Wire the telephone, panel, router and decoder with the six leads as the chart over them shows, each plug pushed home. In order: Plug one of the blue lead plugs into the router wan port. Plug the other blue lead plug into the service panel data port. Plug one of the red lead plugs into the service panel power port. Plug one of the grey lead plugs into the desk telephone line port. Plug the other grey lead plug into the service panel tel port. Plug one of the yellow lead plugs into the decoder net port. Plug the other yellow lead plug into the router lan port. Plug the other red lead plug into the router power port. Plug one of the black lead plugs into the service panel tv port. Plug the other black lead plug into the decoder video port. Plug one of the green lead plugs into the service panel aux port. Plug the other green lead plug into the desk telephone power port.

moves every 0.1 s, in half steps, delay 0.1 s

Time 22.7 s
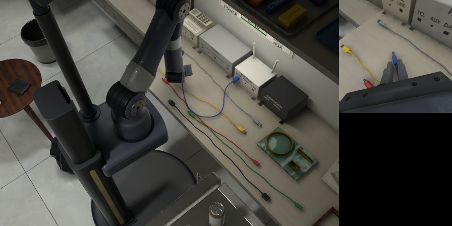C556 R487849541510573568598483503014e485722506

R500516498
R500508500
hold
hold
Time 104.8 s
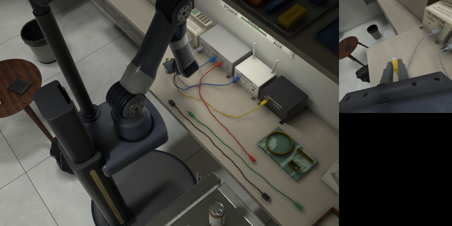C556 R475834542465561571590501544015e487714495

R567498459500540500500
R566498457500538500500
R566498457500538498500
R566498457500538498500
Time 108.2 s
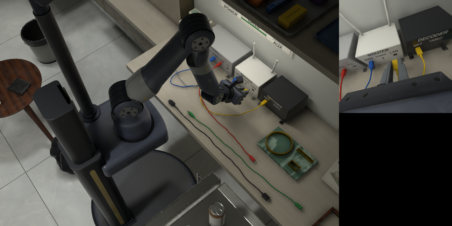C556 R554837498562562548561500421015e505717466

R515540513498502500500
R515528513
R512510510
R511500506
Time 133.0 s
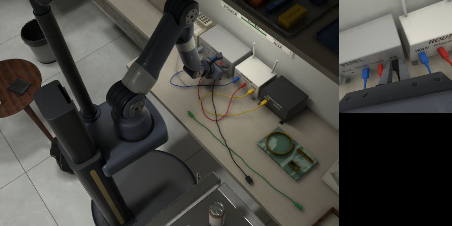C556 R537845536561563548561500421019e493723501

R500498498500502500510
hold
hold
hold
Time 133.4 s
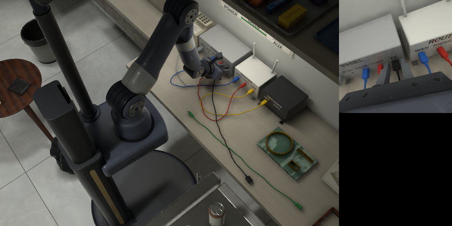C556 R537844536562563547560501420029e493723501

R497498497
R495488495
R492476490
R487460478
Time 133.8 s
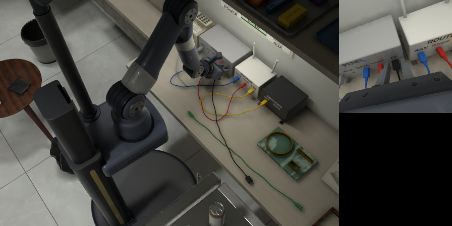C556 R536843535562563547560501420029e492722500

R486448464500504500500
R490448437500514500500
R498456413500524500500
R506472405502532500500
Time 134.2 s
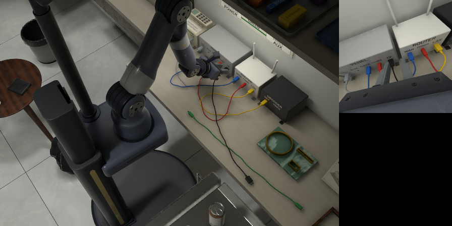C556 R534833525565563542555500416029e487713493

R512488405502538498500
R516498404500540498500
R517500406500540498500
R514500405500540500500
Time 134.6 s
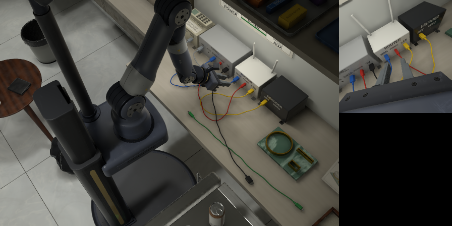C556 R537830505574562524530501405029e487709487

R514500405500540500500
R514500405500540498500
R512500405498540498500
R512500405498540498500
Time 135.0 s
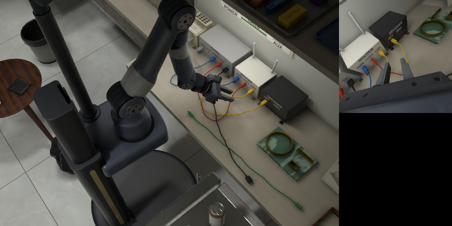C556 R540830484578562502501501400029e490709482

R513500407500540498500
R512500405500540500500
R512498403500540500500
R510498406500540498500
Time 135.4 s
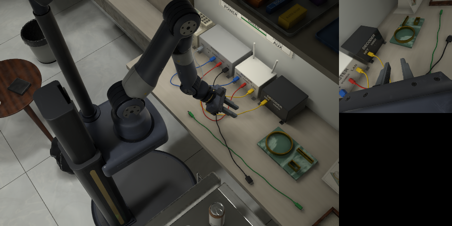C556 R542830464575562479472501404029e494709476

R509500408498540498500
R509500408498540500500
R508500406500540500500
R507500407500540498500
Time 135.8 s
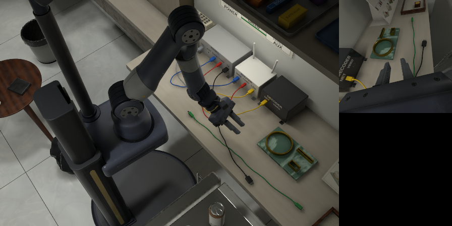C556 R544830444566562457446500416029e497710468

R507500409498538498500
R507500409498538500500
R507502409500538500500
R509514408500534500500
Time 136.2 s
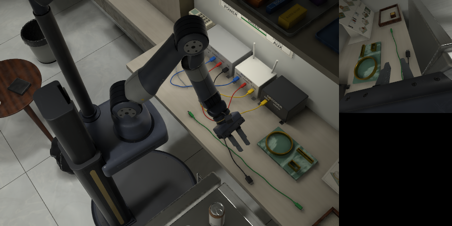C556 R546831424551561440424500435029e500711459

R511530410498528500500
R510544432498518500500
R505548458500508498500
R502538481500502498500
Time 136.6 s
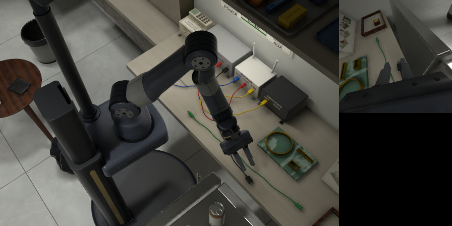C556 R548838407540561431414500450029e507718449

R501524494
R502512500
hold
hold
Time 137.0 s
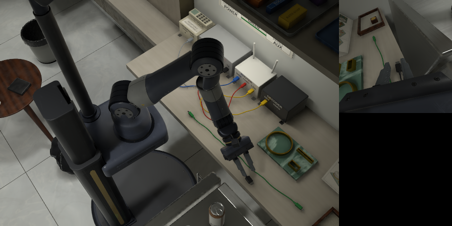C556 R549843405540561431413500450029e512723447

hold
R500504498
R501514494
R502528491500502500500
R502538491
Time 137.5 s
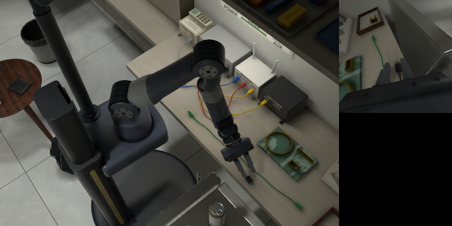C556 R549845404540561431413500450029e513725446

R503540493
R499534496
R500522500
R498510500
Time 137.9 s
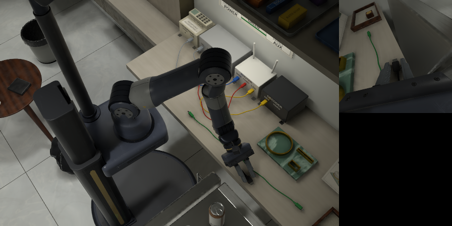C556 R549853403539561431413500451029e518732445

hold
R498500500
R500500500500500500471
hold
hold
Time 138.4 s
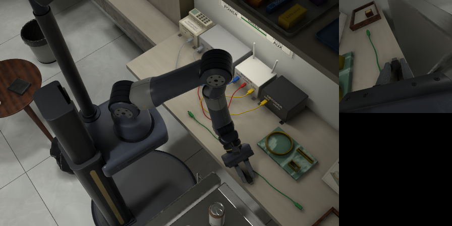C556 R549854403539560431413500451023e518734445

R498498500
hold
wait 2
R498486500
R500470502
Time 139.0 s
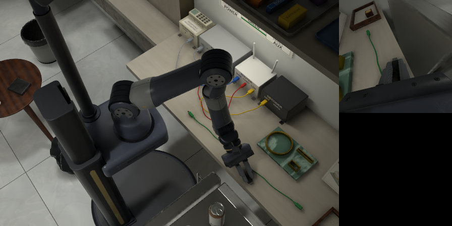C556 R549853403539561431413500451018e518734445

R501448506500494500500
R505434513500488500500
R509438523500476500500
R513450532500466500500
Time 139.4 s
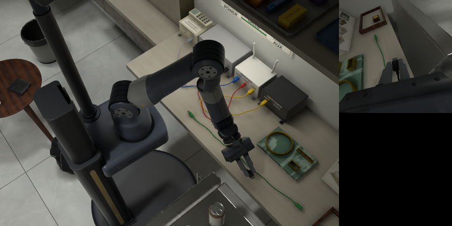C556 R551842406544561434417500445018e512724445

R516466537500462500500
R517476543500462500500
R518484547500462500500
R517490550500460500500
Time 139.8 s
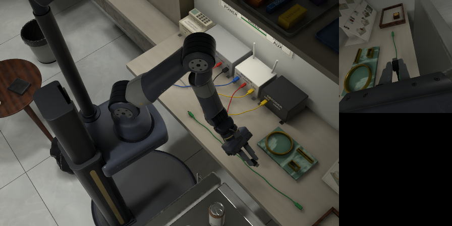C556 R554835414560561448435500424018e506716446

R517496550500460500500
R517496550500462500500
R519496549500462500500
R517496550502460500500
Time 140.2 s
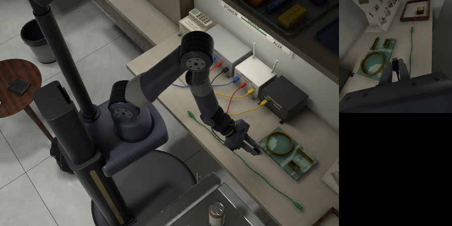C556 R558834425572561467459499409018e504715445

R515498550502460500500
R515498550500460500500
R515498552500460500500
R513498552500462500500
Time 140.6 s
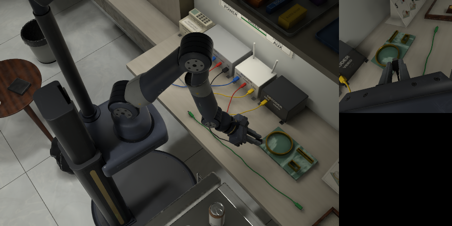C556 R562834436579561490488499401018e503714444

R513496550500462500500
R513496550502460500500
R512498548502460500500
R512498548500462500500
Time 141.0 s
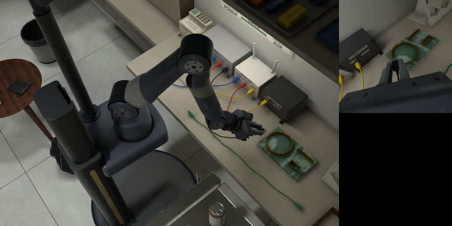C556 R565833448578561514517500402019e503714442

R513498550500462500500
R513498550500460500500
R515500552500460500500
R518502553500464500500
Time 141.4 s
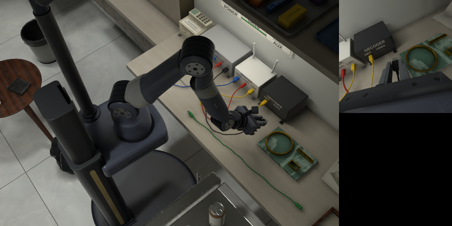C556 R568833459571561535545499411019e504715441

R524508556500470500500
R530514553500480500500
R526512537502490500500
R517508521
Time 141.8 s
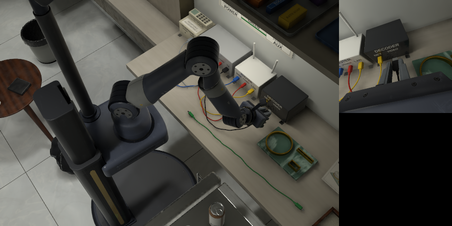C556 R574836470563561548561500421019e508719444

R508504507500500500500
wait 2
R498498500
R498500500
R503510503
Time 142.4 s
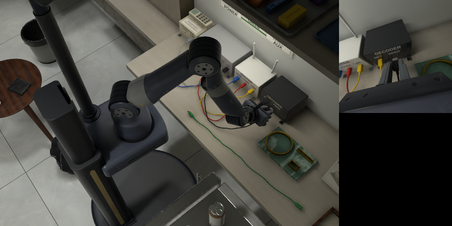C556 R575836472563561549561500421019e510721446

R508522507
R513534512500498500500
R516536515
R515524513
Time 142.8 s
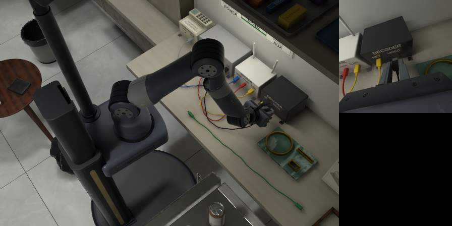C556 R577841473562561549562500422019e513725446

R512508510
R510500508
R510498508
R508498507
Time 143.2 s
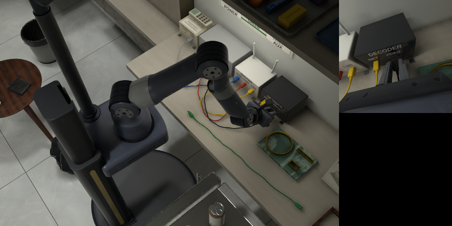C556 R580844476562561549562500422019e515729448

R508498507502500498500
R510498508
R512496510
R515496513502500498500
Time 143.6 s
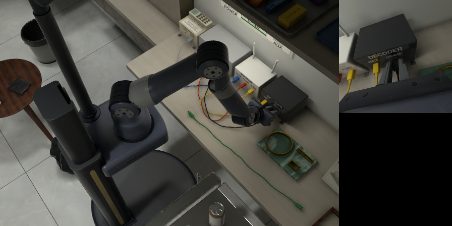C556 R581845477562561549562500422019e516729449

R517496515503500495500
R520496516
R519496514505498495500
hold
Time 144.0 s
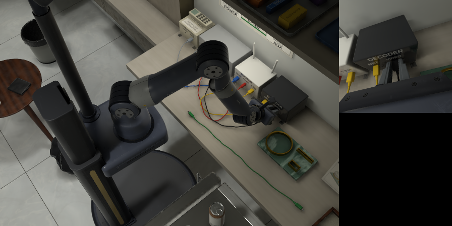C556 R583845478562561549562500421019e516730450

hold
R512496510501500496500
R505496505
R500498502500500498500
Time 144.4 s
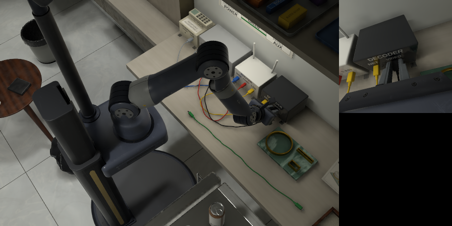C556 R583845478562561549562500422019e516730450

R498498498
hold
hold
R498498498500498502510
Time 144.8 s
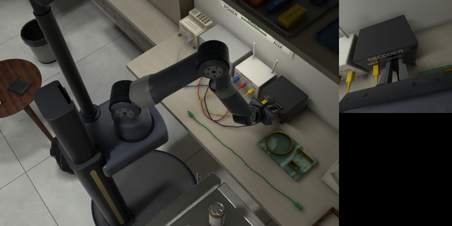C556 R583845478563561549562500422019e516729450

hold
R498498498500500500500
hold
R496492499
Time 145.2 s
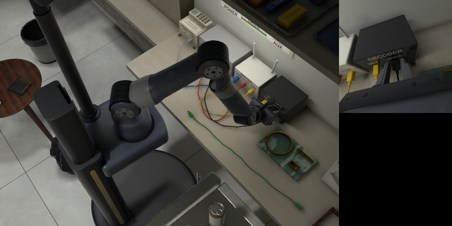C556 R582845477562561550563500422029e516729449

R491482496
R482468492
R469452488500496500500
R453446490500486500500
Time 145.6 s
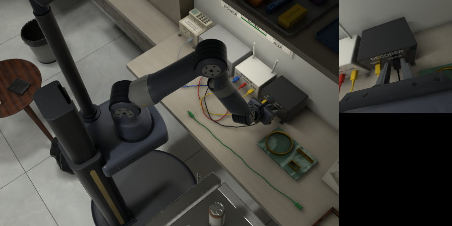C556 R581841477562561550563500422029e514726449

R438452495500472500500
R430468499500464500492
R431482503500460500500
R430492507500460500500
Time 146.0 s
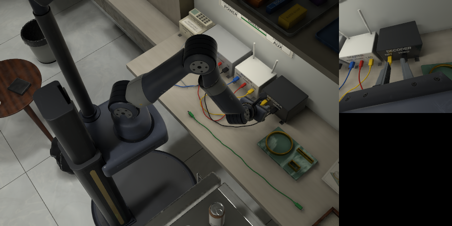C556 R568831475552561559575500434025e506717444

R430498509500460502500
R430500509500460502500
R428500507500460500500
R430500507500460500500
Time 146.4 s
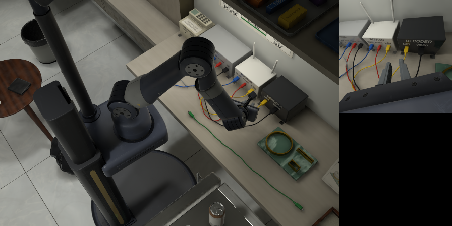C556 R553830477532561572591500459021e504715440

R430500507500460500500
R430500507498460500500
R429498505498460500500
R429498505500462502500
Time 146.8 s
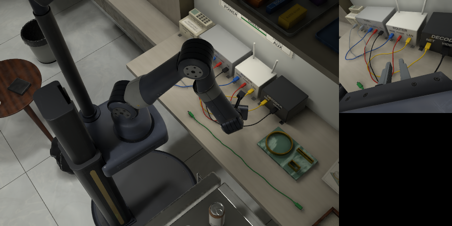C556 R538830478511562578599499487021e503715438

R429500505500462502500
R429500505500460500500
R429500503500460500500
R431500503500462500500
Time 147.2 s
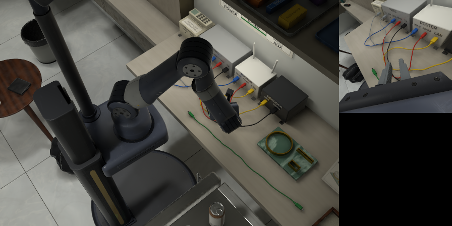C556 R523830479487562577599500516021e502714439

R429502503498460500500
R429508503498460500500
R429520503500462500500
R436534506500470502500
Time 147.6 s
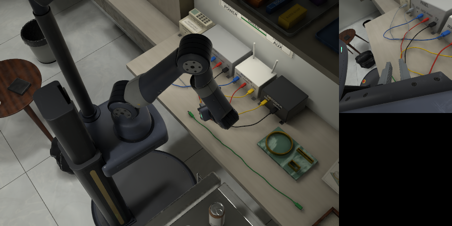C556 R508831480466563570590500544021e503714442

R450548507500480500500
R469546507500490500500
R485532505500496500500
R494518501
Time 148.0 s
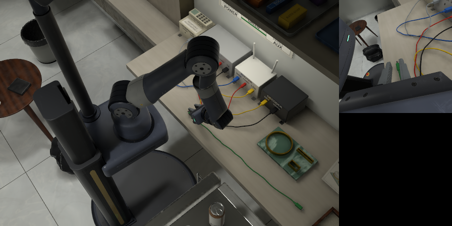C556 R497840481455562564582500558021e509720445

hold
hold
hold
R498506502
R497514507
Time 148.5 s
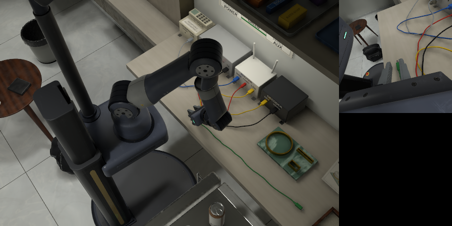C556 R496843481454562564581500558021e511722445

R494528511498502500500
R492538512
R493540508
R498534502
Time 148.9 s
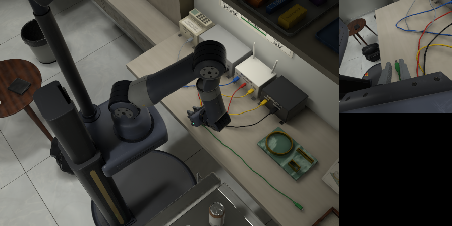C556 R495848483455563563582501558021e514727447

R500522500
R500512500
hold
hold
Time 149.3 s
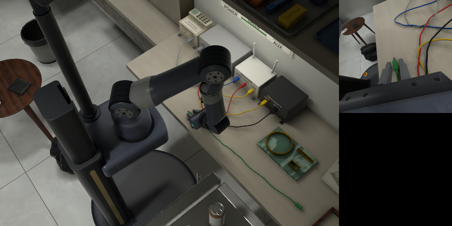C556 R495854484455563564582500558021e518732447

R498498500500500500479
hold
hold
R500500498
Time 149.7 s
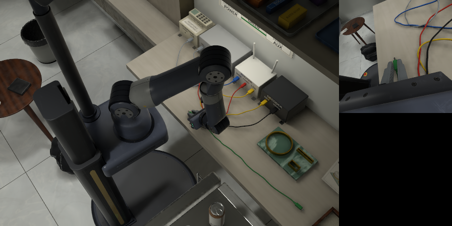C556 R495854484455563563582501558011e518732447

hold
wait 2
R498488500
R498472500500502500500
R497448505500504500500
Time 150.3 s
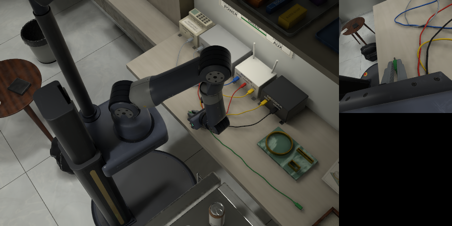C556 R495853484455563564582501558011e517731447

R495430513500508500500
R487428534500520500500
R480442551502532500500
R478462560502538500500
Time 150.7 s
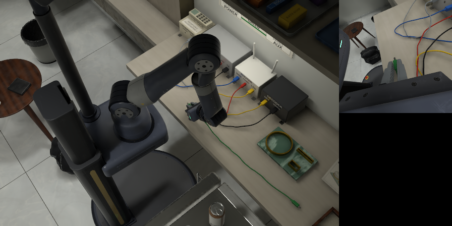C556 R494840487460563567586501551011e508719449

R477478562502538500500
R477490562502538502500
R477496562500540502500
R477498562500540500500
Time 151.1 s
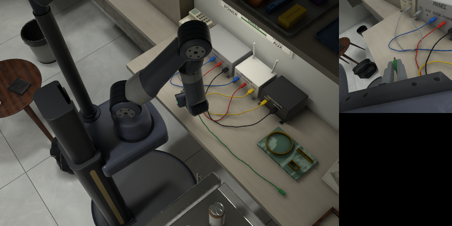C556 R489834501480562576597501525011e503713456

R477498562500540500500
R480498560500538500500
R482498561500538500500
R489498562500540498500
